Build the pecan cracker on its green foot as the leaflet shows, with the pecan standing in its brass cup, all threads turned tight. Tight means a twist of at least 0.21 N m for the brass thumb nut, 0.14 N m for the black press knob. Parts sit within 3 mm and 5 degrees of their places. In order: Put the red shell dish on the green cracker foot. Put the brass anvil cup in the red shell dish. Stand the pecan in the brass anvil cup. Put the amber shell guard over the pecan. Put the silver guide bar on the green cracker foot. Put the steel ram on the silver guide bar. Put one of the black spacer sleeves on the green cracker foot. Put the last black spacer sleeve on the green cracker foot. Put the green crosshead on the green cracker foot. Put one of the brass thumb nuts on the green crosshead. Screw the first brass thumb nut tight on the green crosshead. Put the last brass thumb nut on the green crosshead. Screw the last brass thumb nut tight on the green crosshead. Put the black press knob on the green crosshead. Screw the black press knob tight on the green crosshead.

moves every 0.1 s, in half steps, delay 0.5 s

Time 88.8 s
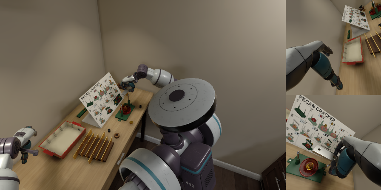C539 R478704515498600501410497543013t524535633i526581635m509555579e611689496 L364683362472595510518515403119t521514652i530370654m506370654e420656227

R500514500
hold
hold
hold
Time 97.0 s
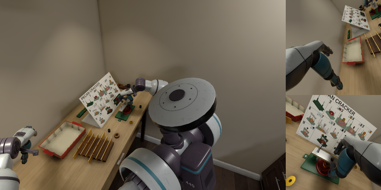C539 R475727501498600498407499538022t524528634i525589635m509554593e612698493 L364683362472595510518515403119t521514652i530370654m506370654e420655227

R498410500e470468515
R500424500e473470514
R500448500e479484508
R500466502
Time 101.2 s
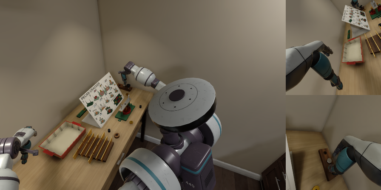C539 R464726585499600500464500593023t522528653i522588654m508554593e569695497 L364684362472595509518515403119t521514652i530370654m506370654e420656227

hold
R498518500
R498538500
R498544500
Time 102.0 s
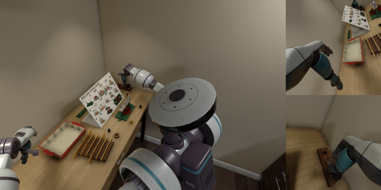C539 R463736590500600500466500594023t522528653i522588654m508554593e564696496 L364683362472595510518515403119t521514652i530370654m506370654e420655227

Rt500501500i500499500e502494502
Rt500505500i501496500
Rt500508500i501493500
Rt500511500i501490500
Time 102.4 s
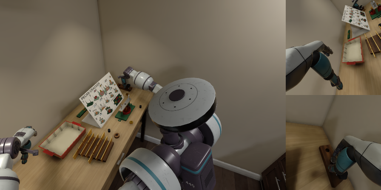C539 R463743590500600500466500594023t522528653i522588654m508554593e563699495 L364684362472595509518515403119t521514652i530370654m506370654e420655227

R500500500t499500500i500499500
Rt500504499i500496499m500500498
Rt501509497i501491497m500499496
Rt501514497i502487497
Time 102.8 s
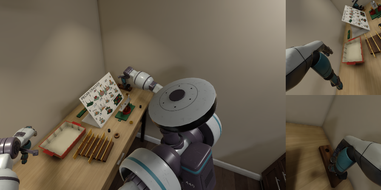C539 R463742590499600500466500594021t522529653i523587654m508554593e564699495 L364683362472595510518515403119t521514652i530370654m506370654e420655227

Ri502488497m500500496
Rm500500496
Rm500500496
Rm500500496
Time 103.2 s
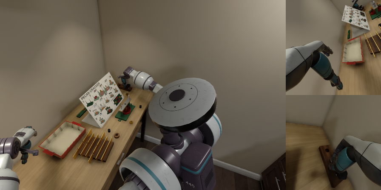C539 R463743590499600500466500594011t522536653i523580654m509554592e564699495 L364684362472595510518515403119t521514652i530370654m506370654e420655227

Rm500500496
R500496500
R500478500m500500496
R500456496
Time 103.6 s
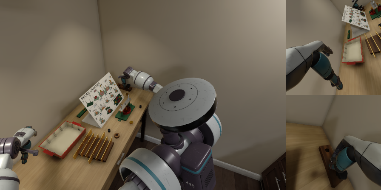C539 R463743590499600500466500594009t521537653i524579654m509554587e564699495 L364683362472595510518515403119t521514652i530370654m506370654e420655227

R504438474
R509434449m500502498
R510442431500490500500
R511452423498480500500e560498506
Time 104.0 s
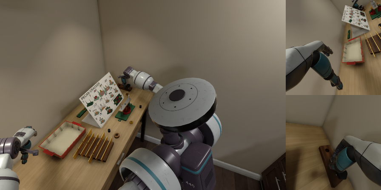C539 R463742590500600500466500594009t521537653i524579654m509554582e564699495 L364684362472595510518515403119t521514652i530370654m506370654e420655227

R514456417498478500500e560496506
R514454411496480500500e554496503
R513454405496480498500e548496502
R513454405496482498500e542492502
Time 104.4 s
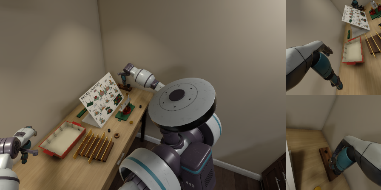C539 R464731585499600501466499594009t521537653i524579654m509554579e568697497 L364684362472595510518515403119t521514652i530370654m506370654e420655227

R513454405496482500500
R513452407498482500500
R513456407496478498500
R513456407496474498500
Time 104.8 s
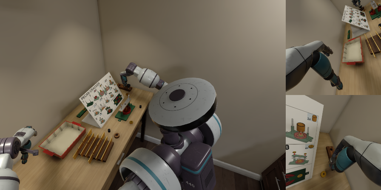C539 R466719564499600501451499587010t521537653i524579654m509556578e581697497 L364683362472595510518515403119t521514652i530370654m506370654e421655227

R513458405496470500500
R515464403496468500500
R513472405496472500500e524490500
R513486405498480500500e520492500
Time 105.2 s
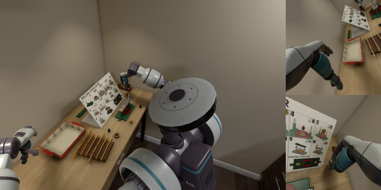C539 R469709544499600501439499580010t521537653i524579654m509556578e590695497 L364684362472595510518515403119t521514652i530370654m506370654e420655227

R513510407
R512534411
R508558434496498498500
R506574460
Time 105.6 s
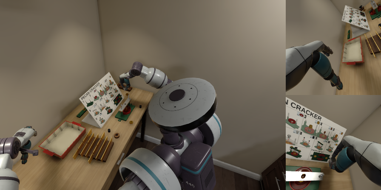C539 R472701523500600500424500564010t521537653i524579654m509556578e596694497 L364684362472595510518515403119t521514652i530370654m506370654e420655227

R502564482
R501540494
R500516500
R500504500t502512497
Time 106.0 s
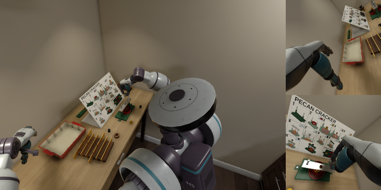C539 R474705503499600500420499560010t521537653i524579654m509556578e601695496 L364683362472595510518515403119t521514652i530370654m506370654e420655227

hold
hold
hold
R500504500500500502500
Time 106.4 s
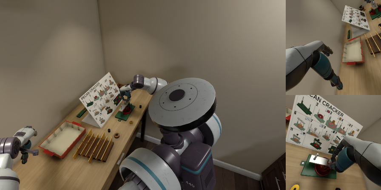C539 R475716500501600499419501559010t521537653i524579654m509556578e604700494 L364683362472595510518515403119t521514652i530370654m506370654e420655227

R498508500502500504500
R498508498
R500506498
R500506500
R500506500
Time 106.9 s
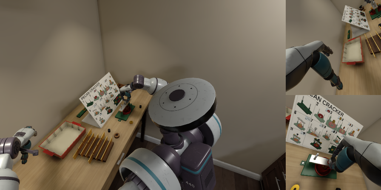C539 R475717500500600499419501559010t521537653i524579654m509556578e605700494 L364683362472595510518515403119t521514652i530370654m506370654e420655227

R500506500
R500506500
R500508500
R500510500
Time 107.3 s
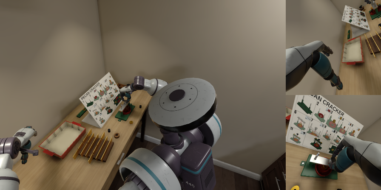C539 R474718500499600499419499559010t521537653i524579654m509556578e606701493 L364683362472595510518515403119t521514652i530370654m506370654e420655227

R500510500
R500510500
R500510500
R500510500
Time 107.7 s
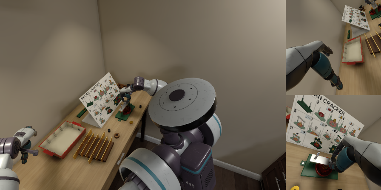C539 R474720500499600500419499559010t521537653i524579654m509556578e606701493 L364683362472595510518515403119t521514652i530370654m506370654e420655227

R500508500
R500508500
hold
hold
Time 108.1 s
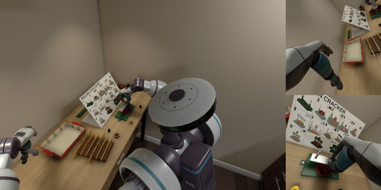C539 R474722500499600500419499559010t521537653i524579654m509556578e607702492 L364683362472595510518515403119t521514652i530370654m506370654e420655227

hold
R500500500t502506499i501494499
Rt500501500i500499500
Rt500499500i500501500
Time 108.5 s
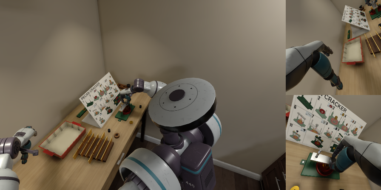C539 R474724500499600499419499559010t521537653i524579654m509556578e607703492 L364683362472595510518515403119t521514652i530370654m506370654e420655227

hold
Rt500499500i500501500
Rt500499500
Rt500496500i500504500
hold
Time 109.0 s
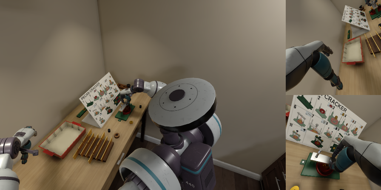C539 R474724500499600500419499559011t522537653i524580655m509556578e607703492 L364683362472595510518515403119t521514652i530370654m506370654e420655227

Rt500496500m500499503
Ri499501500m500498508
Rt500498500i499501500m500498509
Rm500499509
Rm500500503
Rm500500503
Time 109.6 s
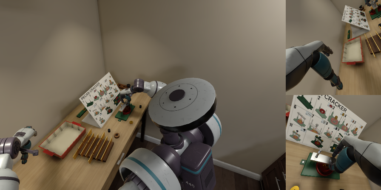C539 R474724500499600500419499559017t522533653i523584655m509556578e607703492 L364683362472595510518515403119t521514652i530370654m506370654e420655227

Rm500500503
R500488500
R500468500m500501502e495484508
R504442500m500501501e493474513
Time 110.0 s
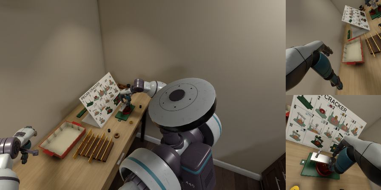C539 R474724500499600500419499559019t521530653i523586655m509553588e607703492 L364684362472595510518515403119t521514652i530370654m506370654e420655227

R510420505m500501501e493466515
R521420510504496498500t500502500i500498500
R535436517508488497500t500504500i500497500
R550466523513478495500t500501500i500499500
R564486528517472494500t500501500i500499500
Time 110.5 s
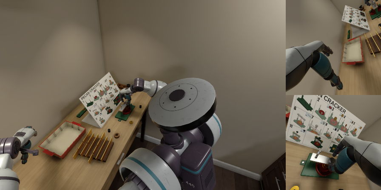C539 R474721500499600500419499559019t521530653i523586655m509554592e607702493 L364683362472595509518515403119t521514652i530370654m506370654e420655227

R571504531519470492500
R575520531519470490500
R569534531517470490500
R560548528517470492500
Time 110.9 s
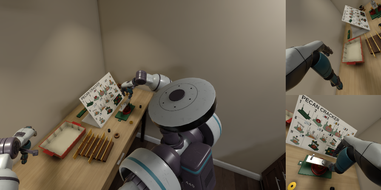C539 R479706502500600503417498556017t521532653i523585655m509554593e608694495 L364684362472595510518515403119t521514652i530370654m506370654e420655227

R550564523513476493500
R543582518507486495500
R531594513502494498500
R517598508
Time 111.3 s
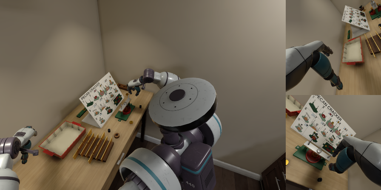C539 R494706509504598518407497536016t521532653i523584655m509554593e626685492 L364683362472595510518515403119t521514652i530370654m506370654e421655227

R510582505
R504556502
R502530500
R500512498
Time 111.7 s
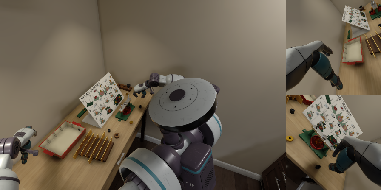C539 R506719514505596528402500519016t521532653i523584655m509554593e641677486 L364683362472595510518515403119t521514652i530370654m506370654e421655227

hold
hold
hold
R498520500502500500500e496502502
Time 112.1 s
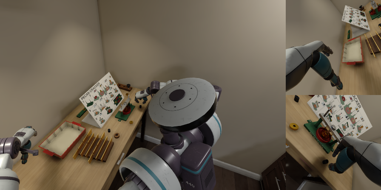C539 R508736516505596528402500518016t521532653i523584655m509554593e645679484 L364683362472595510518515403119t521514652i530370654m506370654e420655227

R498538500
R498542500
R500536502
R502522502
hold
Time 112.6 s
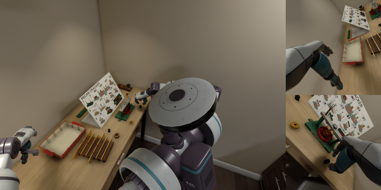C539 R508738516505596528402500518016t522532653i523584655m509554593e645679484 L364683362472595510518515403119t521514652i530370654m506370654e420655227

R500500498
Rt500501500i500499500
Rt500504500i501495500
Rt500508500i501492500
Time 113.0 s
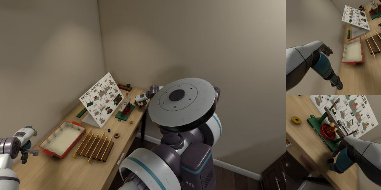C539 R508746516505596529402500518016t522532653i523584655m509554593e644682484 L364683362472595510518515403119t521514652i530370654m506370654e420655227

Rt500510500i501490500
Rt500501500i500499500
Rt500505498i500495498m500500498
Rt501510497i502490497m500499496
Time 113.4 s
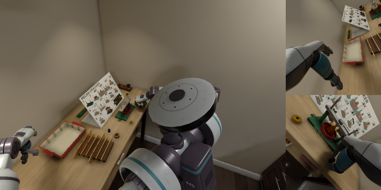C539 R508747516505596529402499518016t522533653i523584655m509554593e644682484 L364683362472595510518515403119t521514652i530370654m506370654e420655227

Rt501513496i502487496
Rm500500496
Rm500500496
Rm500500496
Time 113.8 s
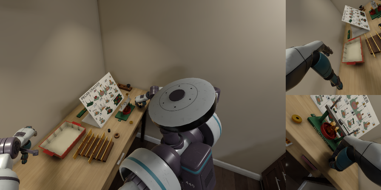C539 R508747516505596529402499518005t522540653i524576655m509554593e644682484 L364683362472595510518515403119t521514652i530370654m506370654e420655227

Rm500500496
hold
R500498500m500500496
R500484500
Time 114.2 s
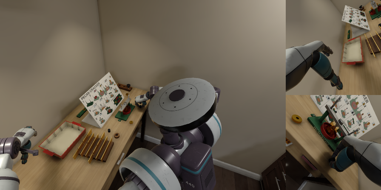C539 R508747516505596529402499518003t522541652i524575654m509554589e644682484 L364684362472595510518515403119t521514652i530370654m506370654e420655227

R500464500m500500497
R498438500m500501498
R494418501
R486408501
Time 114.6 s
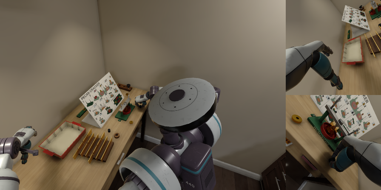C539 R508747516505596529402499518003t522541652i524575654m509554584e644682484 L364683362472595510518515403119t521514652i530370654m506370654e420655227

R478408500
R468412501500498498500
R458418500
R442428499498496500500e429528530
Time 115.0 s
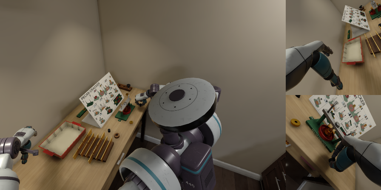C539 R508739516505596529402499518003t522541652i524575654m509554580e644680484 L364683362472595509518515403119t521514652i530370654m506370654e420655227

R430440500498492500500
R424452501500492500500
R424466499500494502500
R444488499
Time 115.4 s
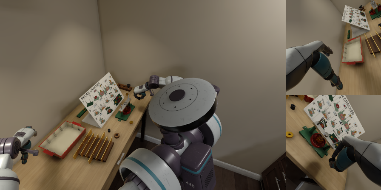C539 R503720516505596529402499517003t522541652i524575654m509555580e639679487 L364683362472595509518515403119t521514652i530370654m506370654e420656227

R470510499502498500500
R490512499
R498504500
hold
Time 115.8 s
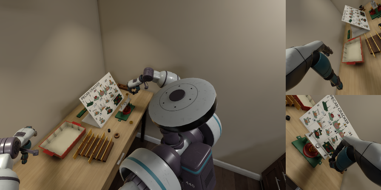C539 R489706516503596528401500513003t522541652i524575654m509555580e622686494 L364683362472595509518515403119t521514652i530370654m506370654e420656227

hold
hold
R500506500
R498510500
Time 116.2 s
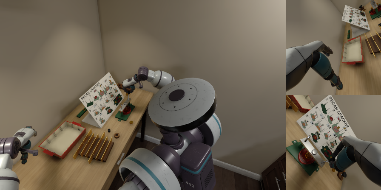C539 R481706516503596529401500511003t522541652i524575654m509555580e613690495 L364684362472595509518515403119t521514652i530370654m506370654e420656227

R498510498498500500500
R498508498
R500508500
R500508500
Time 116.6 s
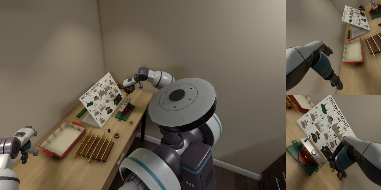C539 R481706516502596529401499511003t522541652i524575654m509555580e613690495 L364684362472595510518515403119t521514652i530370654m506370654e420655227

R500506500
R500508500
R500510500
R500510500
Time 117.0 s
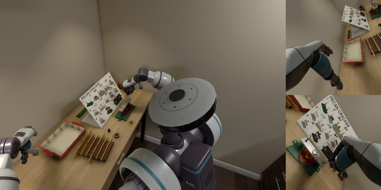C539 R481708515502596528401499511003t522541652i524575654m509555580e613691495 L364683362472595510518515403119t521514652i530370654m506370654e420655227

R500510500
R500512500
R500512500
R500510500
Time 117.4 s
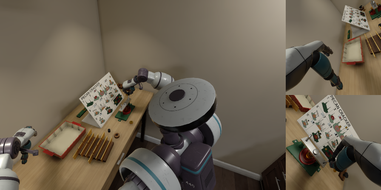C539 R481710515502596528401499511003t522541652i524575654m509555580e613691495 L364683362472595510518515403119t521514652i530370654m506370654e420655227

R500506500
hold
hold
R500508500
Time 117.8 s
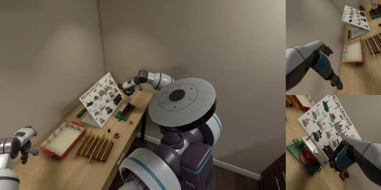C539 R480712515502596528401499511003t522541652i524575654m509555580e614692494 L364683362472595510518515403119t521514652i530370654m506370654e420655227

R500516500
R500524500
R500528500
R500528500
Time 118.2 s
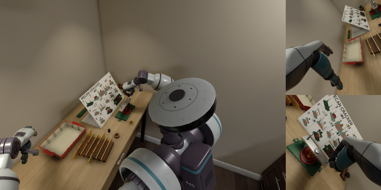C539 R480713515502596528401499511003t522541652i524575654m509555580e614693494 L364683362472595510518515403119t521514652i530370654m506370654e420655227

R500524498
R500516498
R500512500
hold
